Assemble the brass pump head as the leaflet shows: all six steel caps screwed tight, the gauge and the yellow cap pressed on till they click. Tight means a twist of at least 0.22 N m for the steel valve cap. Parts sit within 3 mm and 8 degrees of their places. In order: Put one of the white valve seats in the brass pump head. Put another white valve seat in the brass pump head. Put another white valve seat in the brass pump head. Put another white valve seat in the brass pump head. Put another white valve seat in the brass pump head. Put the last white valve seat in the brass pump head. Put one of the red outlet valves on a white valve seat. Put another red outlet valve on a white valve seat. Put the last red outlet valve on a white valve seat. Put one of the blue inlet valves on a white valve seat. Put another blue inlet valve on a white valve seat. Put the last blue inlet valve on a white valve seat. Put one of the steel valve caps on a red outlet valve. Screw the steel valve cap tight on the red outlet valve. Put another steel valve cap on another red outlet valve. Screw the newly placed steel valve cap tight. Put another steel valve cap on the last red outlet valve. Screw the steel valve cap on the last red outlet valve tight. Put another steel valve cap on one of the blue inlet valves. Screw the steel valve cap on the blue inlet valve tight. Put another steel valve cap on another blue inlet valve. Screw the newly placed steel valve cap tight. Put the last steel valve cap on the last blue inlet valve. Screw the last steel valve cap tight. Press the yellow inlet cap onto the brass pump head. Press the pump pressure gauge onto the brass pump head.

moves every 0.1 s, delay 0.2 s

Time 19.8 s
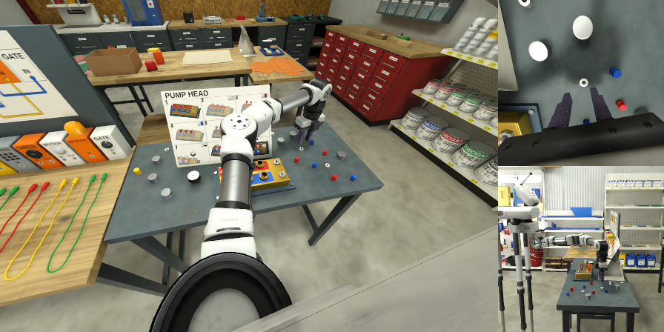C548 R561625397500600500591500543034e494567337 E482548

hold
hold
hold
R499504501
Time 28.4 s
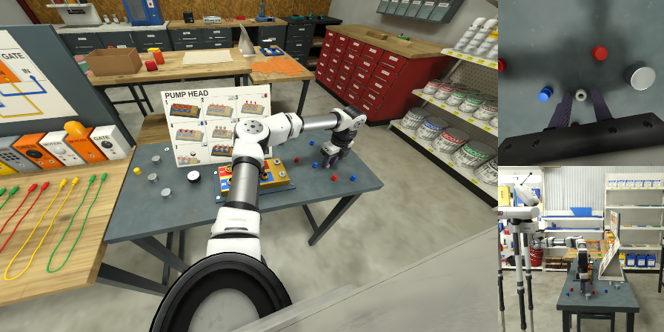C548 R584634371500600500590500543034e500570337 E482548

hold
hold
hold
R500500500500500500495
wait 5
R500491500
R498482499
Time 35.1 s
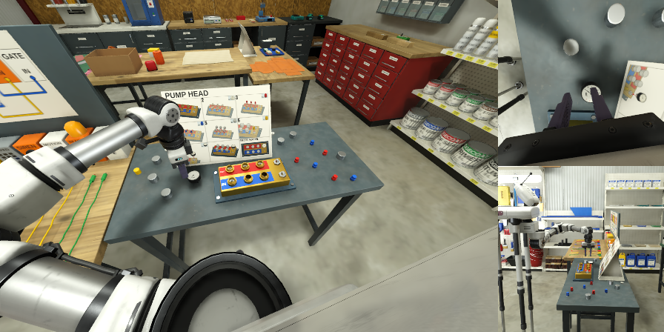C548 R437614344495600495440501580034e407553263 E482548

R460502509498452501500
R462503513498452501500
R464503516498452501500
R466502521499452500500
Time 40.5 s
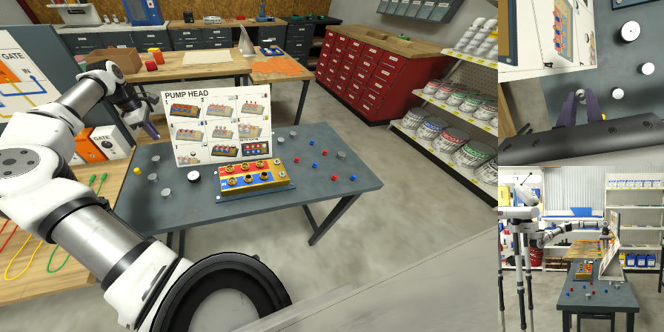C548 R413602374518598505522501403017e414547279 E482548

R546506469500512499500e489508474
R549506474500512499500e494504483
R551506479499512500500e498499491
R554506483499512500500
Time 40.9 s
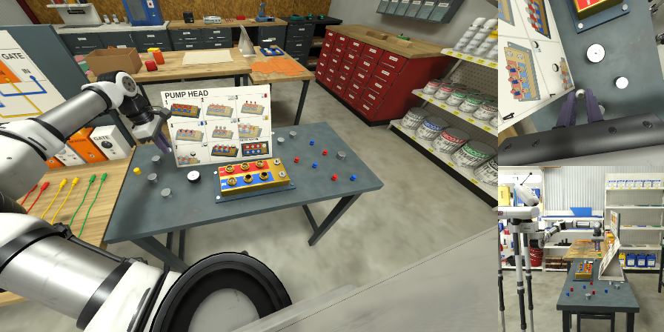C548 R431604359519598501505501400017e410547267 E482548

R554506486500512499500
R555506488500512499500
R555506489500512499500
R555506489500512499500e503508520
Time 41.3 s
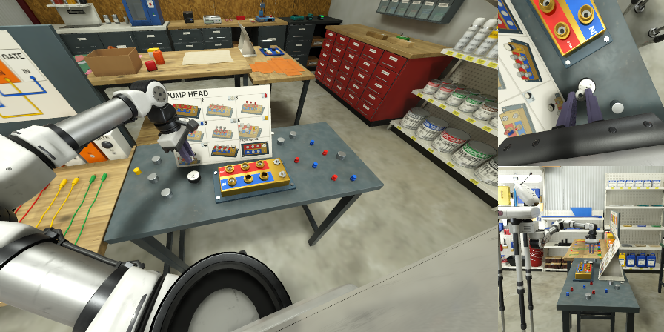C548 R453606352519598498487500401017e411546269 E482548

R554505489500512499500e502516524
R554505490500512500500e506512528
R553505490500512500500
R549506490500511500500
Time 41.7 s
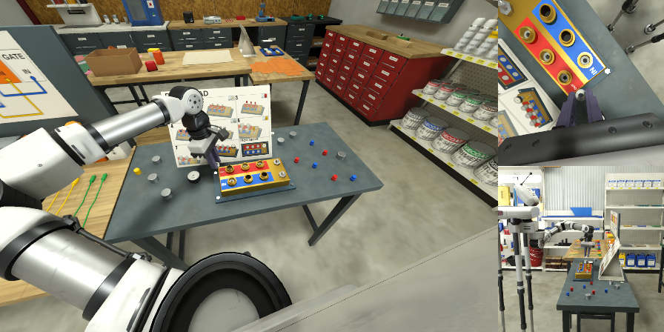C548 R476609347519598494470500405017e413550279 E482548

R542507491500509499500
R529509494499506499500
R517510497
R507507499500501500500
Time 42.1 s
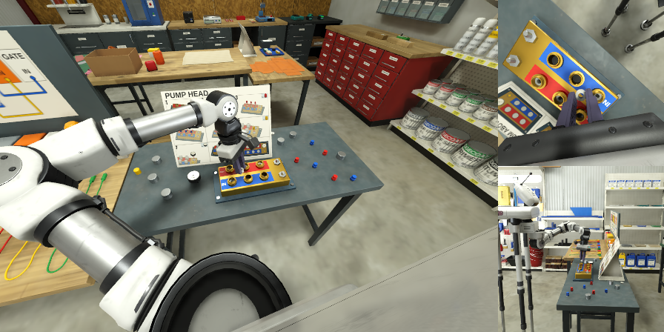C548 R495611343518598492456500410017e418549289 E482548

hold
R500500500
hold
hold
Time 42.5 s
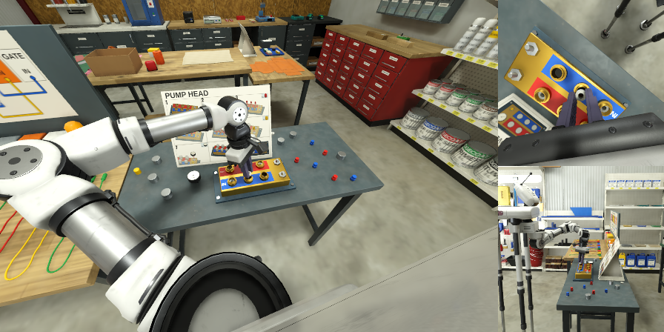C548 R498614342517598491454500411017e419550290 E482548

R499503500
R499506500
R500507500
R500505500
R500504500
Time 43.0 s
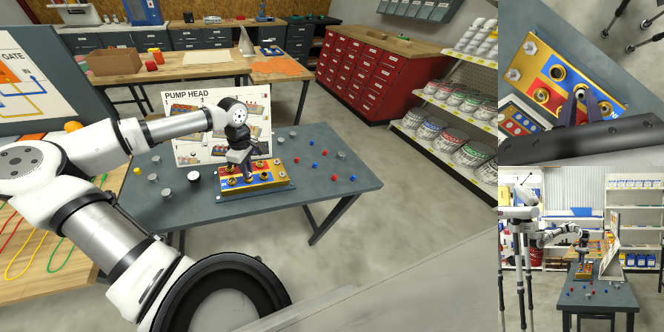C548 R498615342517598491454500411017e418551291 E482548

R500503500
R500503500
R500502500500500500517
hold
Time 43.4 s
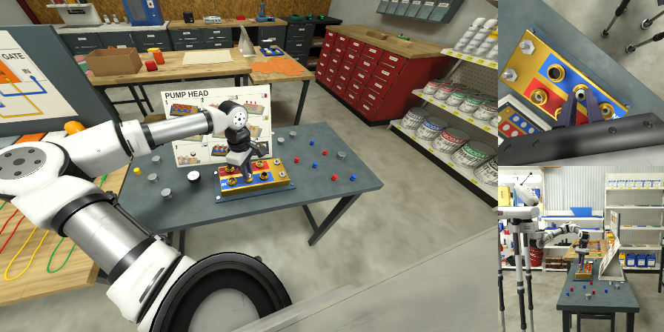C548 R498617342517598491454500411017e418551291 E482548

hold
hold
hold
hold
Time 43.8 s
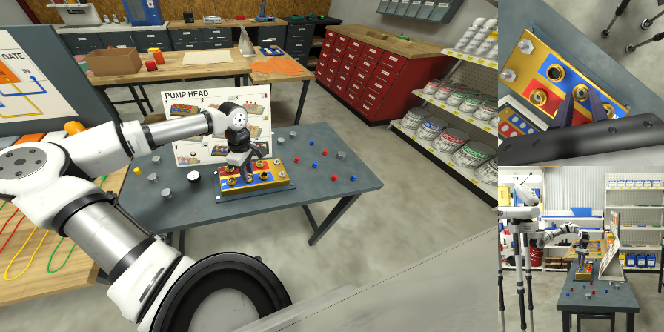C548 R498617342517598491454500411034e418551291 E482548

hold
hold
R500494500
R500486500
R500477500
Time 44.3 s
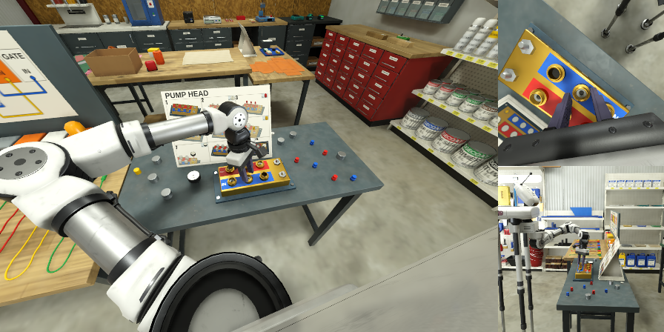C548 R498616342517598491454500411034e418551291 E482548

R500471500
R500469500
R500471499e502492497
R500477500e500499500
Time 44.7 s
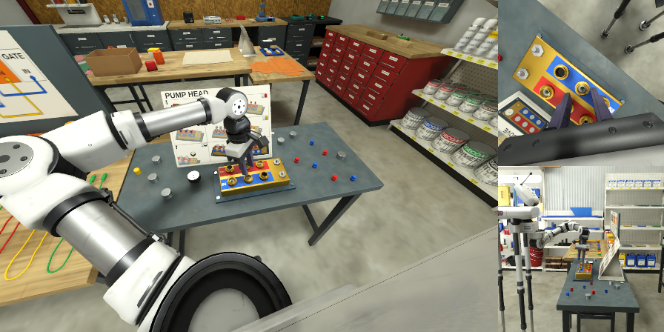C548 R498605342517598491454500411034e419546289 E482548

R500484500e499503501
R501492500e500502502
hold
R500499500
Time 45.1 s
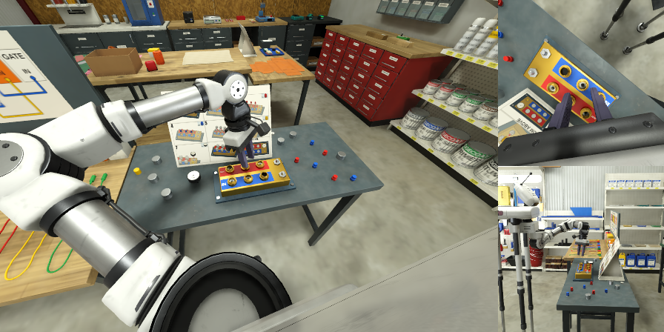C548 R498598342517598491455500411034e420546289 E482548

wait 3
R500498500
R500492500e499493500
R500483500e499484500
R500476500e500477499
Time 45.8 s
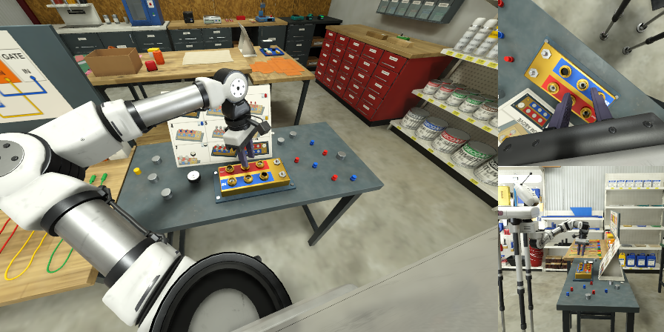C548 R498597342517598491454500411034e420545289 E482548

R500475500e501477499
R500478500e500480499
R500481500e500482500
R500483500e499483500
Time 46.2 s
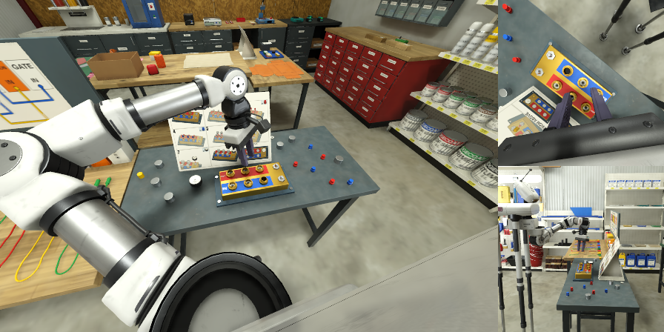C548 R498596343517598491455500411034e420544289 E482548

R500488500e499484500
Re499491501
hold
R500500500
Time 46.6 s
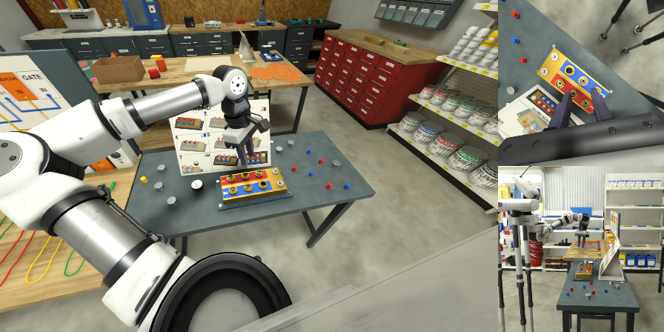C548 R498597342517598491454500411034e419545289 E482548

hold
hold
hold
B500498500
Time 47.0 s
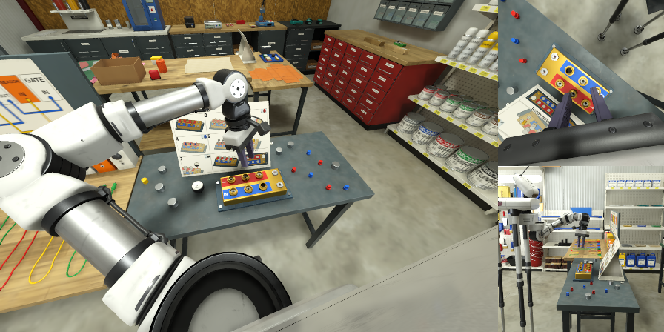C548 R498598342517598491454500411034e419546289 E482548

B501495499
B501491499
B501489498
B501486498
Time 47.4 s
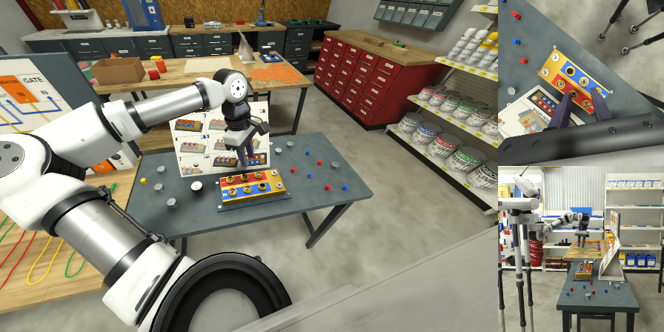C548 R498598342517598491455500411034e420546289 E482548

B502483498
B502480498
B502477497
B502475496
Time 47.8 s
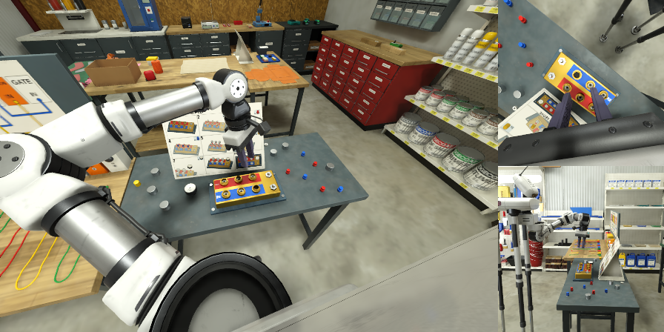C548 R498598342517598491454500411034e420546289 E482548

B503472496
B503470496
B503467495
B503466495
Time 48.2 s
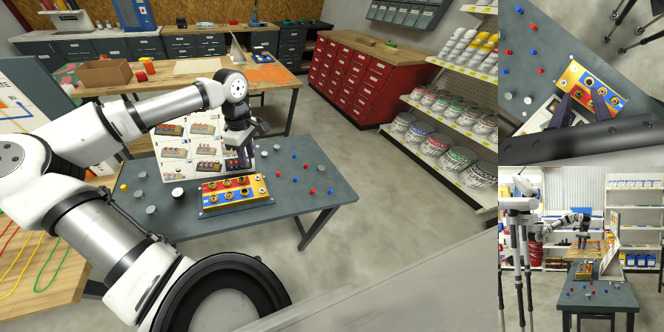C548 R498598342517598491454500411034e420546289 E482548

B504464495
B504462495
B504460494
B504458494
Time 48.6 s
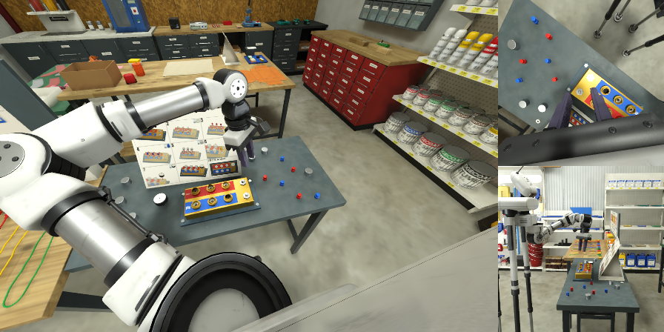C548 R498598342517598491454500411034e420546289 E482548

B504457494
B504456494
B505455494
B505454494
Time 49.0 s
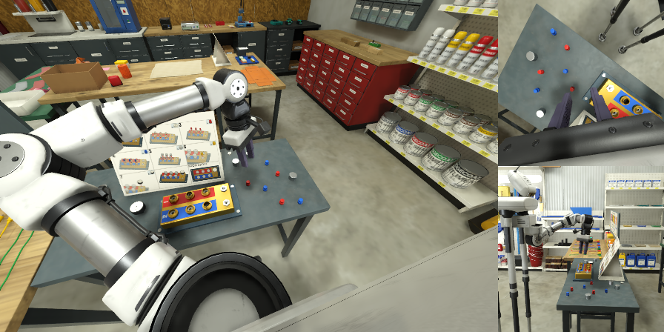C548 R498598342517598491454500411034e420546289 E482548

B504454494
B504454493
B505453493
B505453493
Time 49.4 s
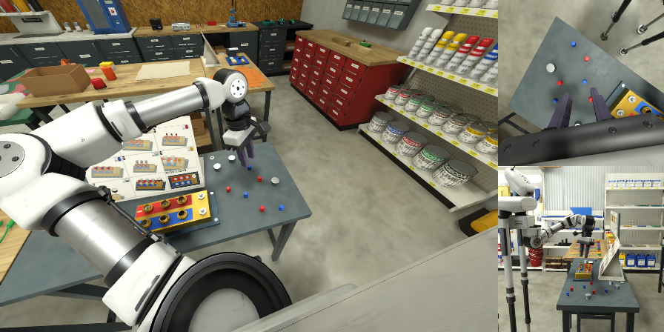C548 R498598342517598491454500411034e419546289 E482548

B504454494
B504455494
B504455494
B505455494
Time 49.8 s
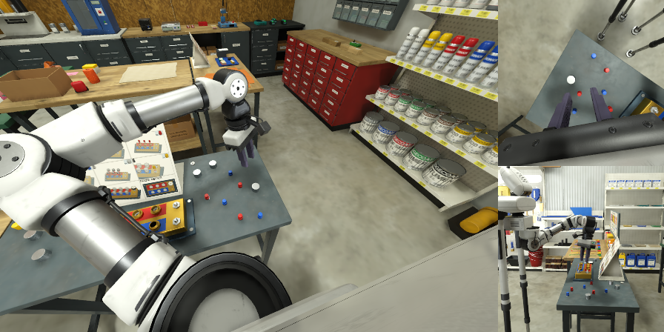C548 R498598342517598491454500411034e419546289 E482548

B505456494
B504458494
B503460494
B504461494
